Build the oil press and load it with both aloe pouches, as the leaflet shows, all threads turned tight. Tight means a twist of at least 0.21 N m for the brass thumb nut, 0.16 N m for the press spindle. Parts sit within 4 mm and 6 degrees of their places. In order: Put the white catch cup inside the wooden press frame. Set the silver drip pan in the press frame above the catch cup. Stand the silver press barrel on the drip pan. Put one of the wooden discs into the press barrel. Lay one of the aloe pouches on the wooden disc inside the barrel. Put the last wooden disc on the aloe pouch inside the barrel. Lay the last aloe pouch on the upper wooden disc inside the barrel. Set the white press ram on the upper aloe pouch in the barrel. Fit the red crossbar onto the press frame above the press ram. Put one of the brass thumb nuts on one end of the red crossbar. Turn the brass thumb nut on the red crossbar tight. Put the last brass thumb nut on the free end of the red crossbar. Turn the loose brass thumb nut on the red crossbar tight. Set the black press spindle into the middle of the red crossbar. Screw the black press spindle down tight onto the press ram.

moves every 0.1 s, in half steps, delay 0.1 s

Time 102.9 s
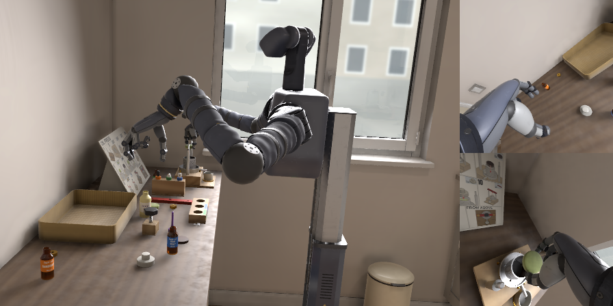C512 R456623825500600499444501583030t514516624i515577626m506544566r490542559l478540553e539583764 L444573566500600500600500495073t515497625i524409626m507409625r490460566l478461560e509559503

R501522499
hold
hold
R499498499
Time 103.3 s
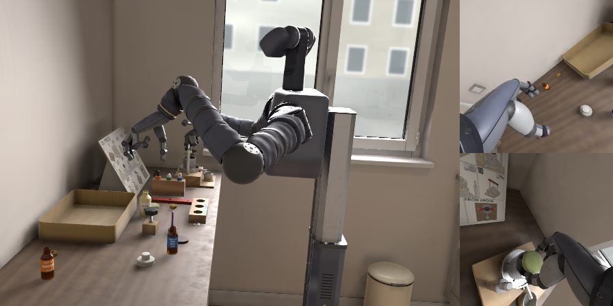C512 R457627825500600500444500583030t514516624i515577626m506544566r490542559l478540553e539584764 L444573566500600500600500495073t515497625i524409626m507409625r490460566l478461560e509559503

hold
hold
R500508497
R500516497
R500518500
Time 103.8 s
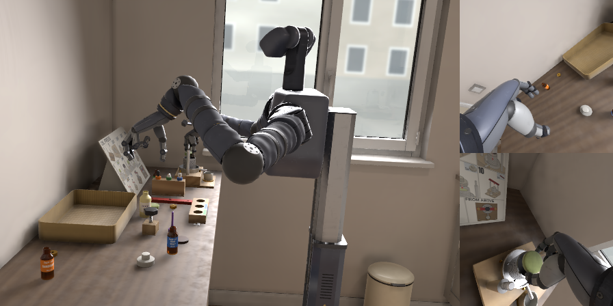C512 R456629825500600500444500583030t514516624i515577626m506544566r490542559l478540553e539585763 L444573566500600500600500495073t515497625i524409626m507409625r490460566l478461560e509559503

R500514500
R500508500
Rt501504500i500496500
Rt500501500i500499500
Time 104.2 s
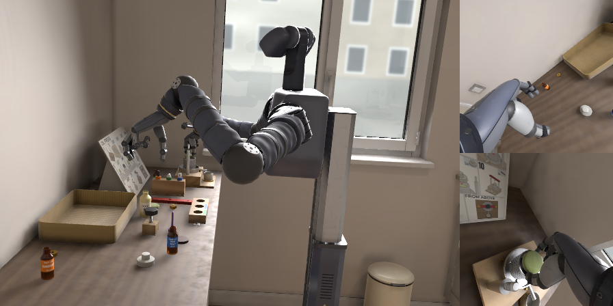C512 R456631825500600500444500583031t515515624i515577626m506544566r490542559l478540553e539586763 L444573566500600500600500495073t515497625i524409626m507409625r490460566l478461560e509559503

Rt500499500i500501500
Rt500498500i500502500
Rt500497500i500503500
Rt500496500i500504500
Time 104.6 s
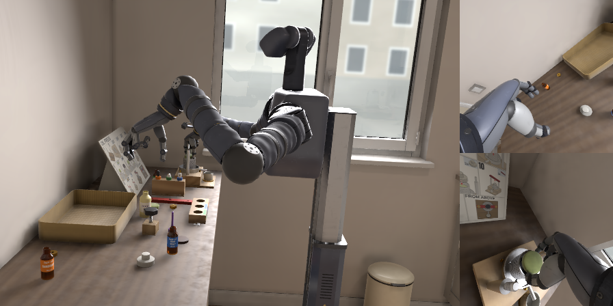C512 R456631825500600500444500583034t515513625i515580626m506544566r490542559l478540553e539586763 L444573566500600500600500495073t515497625i524409626m507409625r490460566l478461560e509559503

Rt500494500i500506500m500499504r500500502l500499502
Rm500499505l500499504
Rm500500506
Rm500500504r500500502l501500504
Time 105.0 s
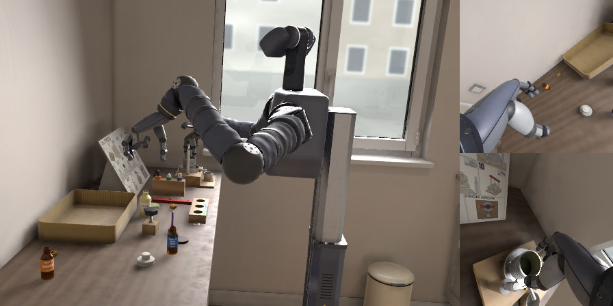C512 R456631825500600500444500583042t514508625i515585626m506543571r490542561l478539557e539586763 L444573566500600500600500495073t515497625i524409626m507409625r490460566l478461560e509559503

Rm500500503l501500502
Rr500500502
Rr500500502l500500501
Rt500501500
Rr500499501
R500498500r500499501e504492504
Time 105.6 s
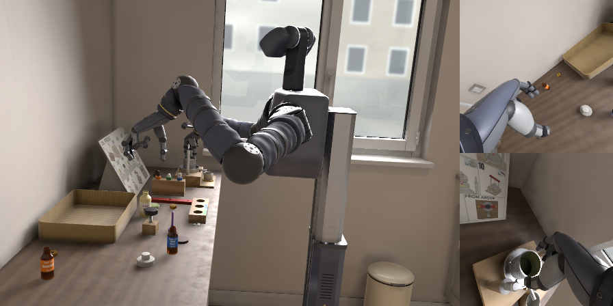C512 R456631825500600500444500583042t515507625i515586626m506543574r490542564l478539559e539586763 L444573566500600500600500495073t515497625i524409626m507409625r490460566l478461560e509559503

R500482500
R501458499r500499501
R500430494
R502410487500498500500
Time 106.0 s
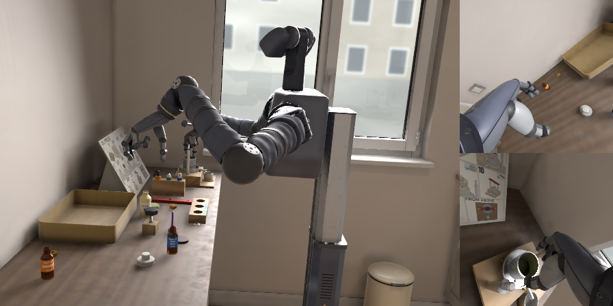C512 R456625825500600500444500583042t515508625i515586626m506543574r490541565l478539560e540582765 L444573566500600500600500495073t515497625i524409626m507409625r490460566l478461560e508559503

R502400473500492500500
R503406452500486500500t500497500i500503500
R503432426500480500500
R503458407500476500500
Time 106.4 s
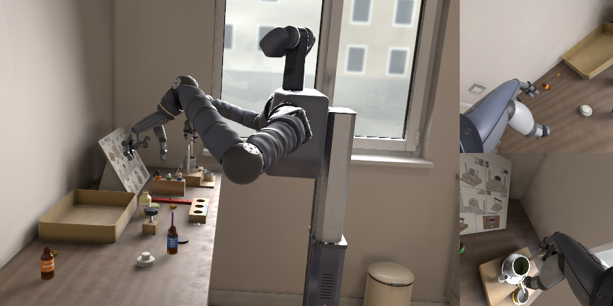C512 R457604817500600501438499579044t515507625i515587626m506543574r490540566l478539560e546576768 L444573566500600500600500495073t515497625i524409626m507409625r490460566l478461560e508559503

R505486397497472500500
R504508393497472500500
R504520393499472499500
R504524393499470499500
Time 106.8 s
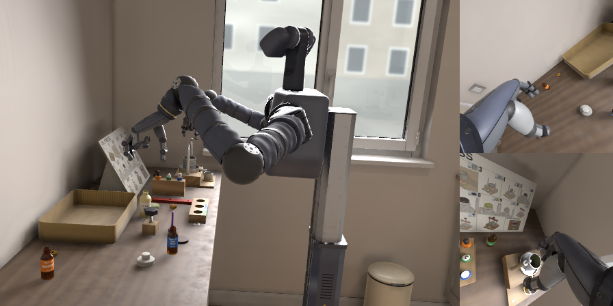C512 R457602794499600501424499565046t515505625i515588626m506543574r490540566l478539560e552582766 L444573566500600500600500495073t515497625i524409626m507409625r490460566l478461560e508559503

R505526391497470500500
R505526391499472501500
R505526394500472500500
R504526393499472499500
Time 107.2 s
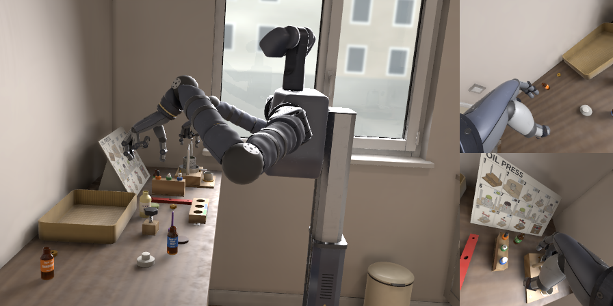C512 R459608770499600501411499546046t515505625i515588626m506543574r490540566l478539560e556589762 L444573566500600500600500495073t515497625i524409626m507409625r490460566l478461560e508559503

R504526393499472499500
R502526394497470500500e504510493
R504524395497470500500
R505524394500472500500
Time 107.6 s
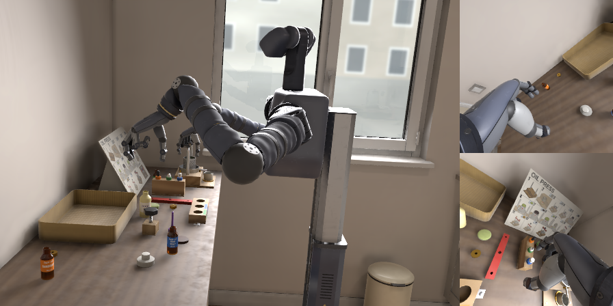C512 R459613747500600500403500526046t515505625i515588626m506543574r490540566l478539560e557592760 L444573566500600500600500495073t515497625i524409626m507409625r490460566l478461560e509559503

R504524393500472500500
R504524393497472500500
R504524393497472500500
R504524395500472500500
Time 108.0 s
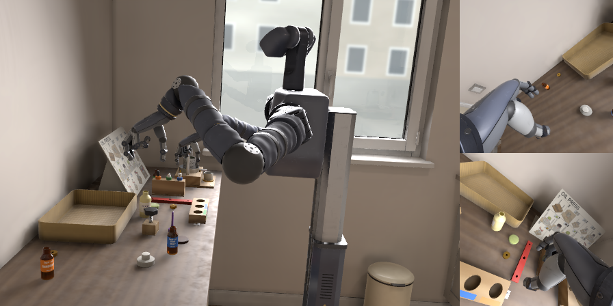C512 R460619723500600500400500505046t515505625i515588626m506543574r490540566l478539560e552596758 L444573566500600500600500495073t515497625i524409626m507409625r490460566l478461560e509559503

R504524395500472500500
R505524394499472501500
R504522393497470500500
R504524393499470499500
